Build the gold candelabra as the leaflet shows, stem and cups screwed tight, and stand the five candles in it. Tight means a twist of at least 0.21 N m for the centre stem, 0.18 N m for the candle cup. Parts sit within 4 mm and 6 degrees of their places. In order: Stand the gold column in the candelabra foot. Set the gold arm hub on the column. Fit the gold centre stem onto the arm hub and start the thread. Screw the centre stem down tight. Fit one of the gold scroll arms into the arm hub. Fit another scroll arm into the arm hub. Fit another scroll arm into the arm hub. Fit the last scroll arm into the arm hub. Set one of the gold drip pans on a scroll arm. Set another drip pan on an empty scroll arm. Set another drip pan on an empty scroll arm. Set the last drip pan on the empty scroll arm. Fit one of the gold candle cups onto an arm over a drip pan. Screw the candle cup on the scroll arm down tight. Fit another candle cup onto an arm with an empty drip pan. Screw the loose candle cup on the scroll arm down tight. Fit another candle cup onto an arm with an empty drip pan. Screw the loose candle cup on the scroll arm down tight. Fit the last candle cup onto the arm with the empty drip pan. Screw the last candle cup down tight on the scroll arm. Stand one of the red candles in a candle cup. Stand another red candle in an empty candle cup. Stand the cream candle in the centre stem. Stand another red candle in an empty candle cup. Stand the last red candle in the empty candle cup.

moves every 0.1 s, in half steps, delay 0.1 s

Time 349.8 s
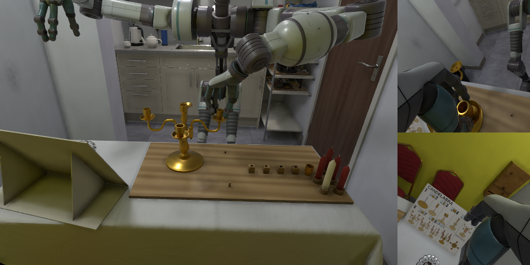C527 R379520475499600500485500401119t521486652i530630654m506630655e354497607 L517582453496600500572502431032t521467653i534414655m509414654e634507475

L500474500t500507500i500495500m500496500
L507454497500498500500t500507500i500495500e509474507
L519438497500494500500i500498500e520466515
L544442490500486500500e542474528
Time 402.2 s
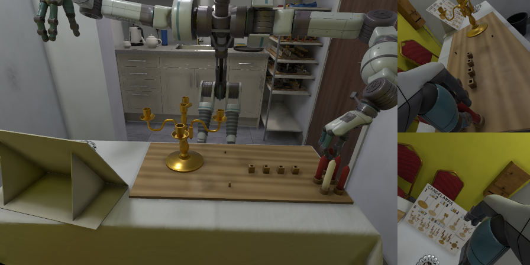C527 R379520475499600500485500401119t521486652i530630654m506630655e354497607 L618615437500600500596500528008t522458653i534428654m509429654e687515533

hold
L500490500
L500474500
L494448499
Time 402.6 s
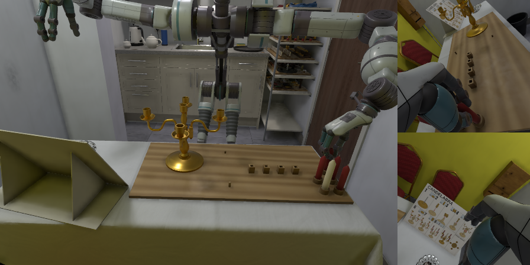C527 R379520474499600500485500401119t521486652i530630654m506630655e354497607 L618613437500600500596500528008t522458653i533428654m508430654e688515534

L484422500e506484513
L462408497500498498500e501478504
L433406490500496498500e494474485
L407416486502494500500
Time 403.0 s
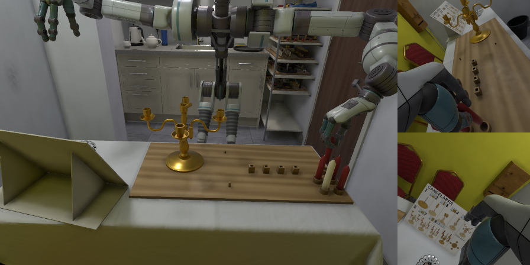C527 R379520475499600500485500401119t521486652i530630654m506630655e354497607 L613598437500600500596500529008t522458653i533428654m508430654e688511535

L393426484502490500500
L387436486502488500500
L383444485500488500500e470464441
L381448485500488500500e459458433
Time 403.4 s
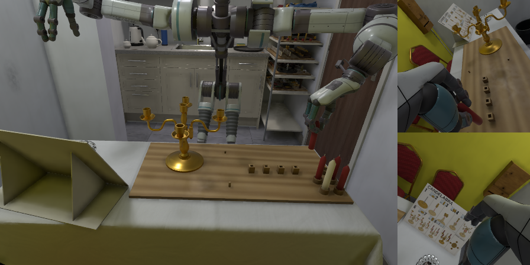C527 R379520475499600500485500401119t521486652i530630654m506630655e354497607 L592584434501600501594499535008t522458653i533428654m508430654e683506525

L379452484500488500500e452450428
L377456484502488502500e448452428
L375456482500488502500
L375456484500488502500
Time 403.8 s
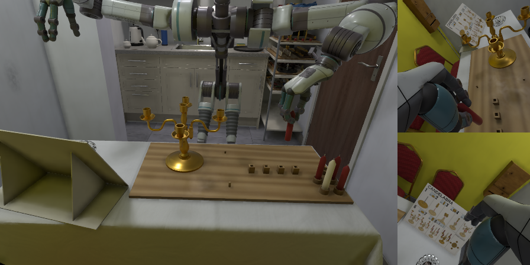C527 R379519475499600500485500401119t521486652i530630654m506630654e354497607 L564573430501600502590498544008t522458653i533428654m508430654e672496510

L377462486500488500500e424448424
L377462484500488500500e418442427
L375462484500488500500t501475491i498514495m500511495e413444431
L375464484500488500500e409450434
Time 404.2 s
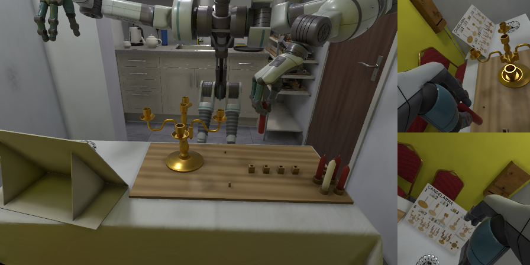C527 R379520475499600500485500401119t521486652i530630654m506630655e354497607 L543567428501600503586497550008t522458653i533428654m508430654e656485495

L375464484500488500500e404448440
L375464482500488500500e395448442
L373468484500488500500e392452448
L373468484500488502500e390456454
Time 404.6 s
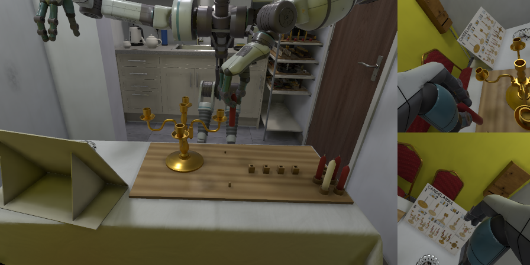C527 R379520475499600500485500401119t521486652i530630654m506630655e354497607 L518559424502600505582496558008t522457653i534428654m509430654e635474483

L373472484500490502500e387464457
L379474484498494500500e392470464
L391482486498496500500e399480469
L417496490
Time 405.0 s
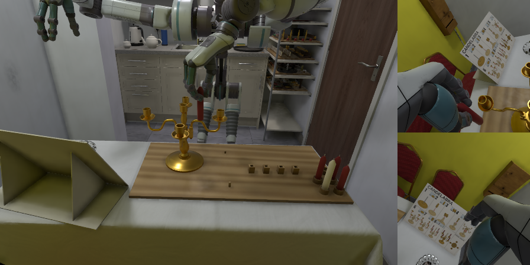C527 R379520475499600500485500401119t521486652i530630654m506630655e354497607 L490554421502600505578495563008t522457653i534428654m509430654e613469475

L445504492
L472510496
L490506497
hold
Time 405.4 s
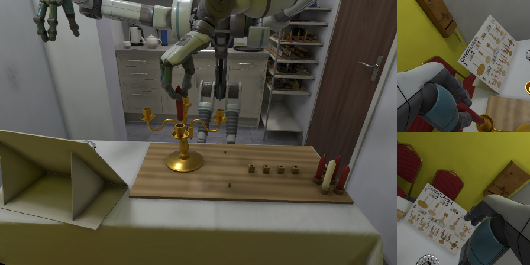C527 R379520475499600500485500401119t521486652i530630654m506630655e354497607 L482555420502600505578496563008t522457653i534428654m509430654e605469473

hold
hold
L500502500
L502504500498498502500
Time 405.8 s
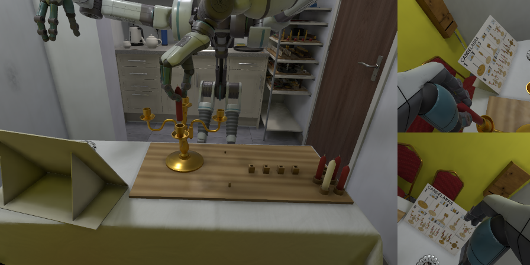C527 R379520475499600500485500401119t521486652i530630654m506630655e354497607 L482555420501600505578496563008t522457653i534428654m509430654e605469473

L504508501
L504510501498500502500
L502510498498500502500
L500510498498500502500
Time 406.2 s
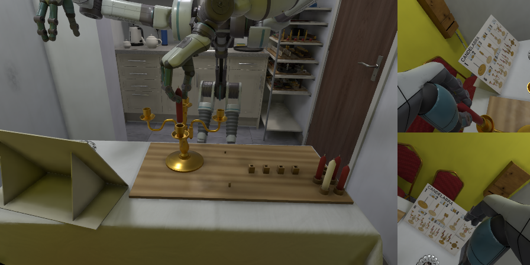C527 R379520475499600500485500401119t521486652i530630654m506630655e354497607 L483556420500600503577498563008t522457653i534428654m509430654e606470473

L500510500
L502512502
L502510500
L500510500e496498499
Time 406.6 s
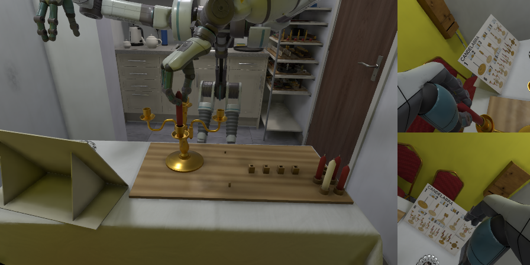C527 R379520475499600500485500401119t521486652i530630654m506630655e354497607 L483559420500600502577499564008t522457653i534428654m509430654e606471472

L500512500
L500512502t502475491
L500514502
L500512500
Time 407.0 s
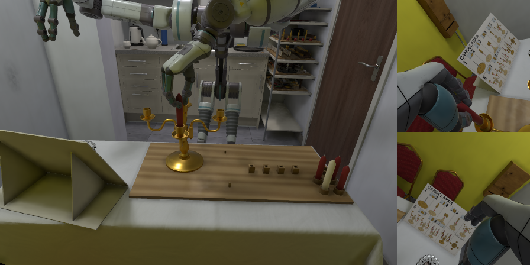C527 R379520475499600500485500401119t521486652i530630654m506630655e354497607 L483561420500600502577499564008t522457653i535428654m509430654e606471472

L500512500
L500512500
L500512502
L500510502
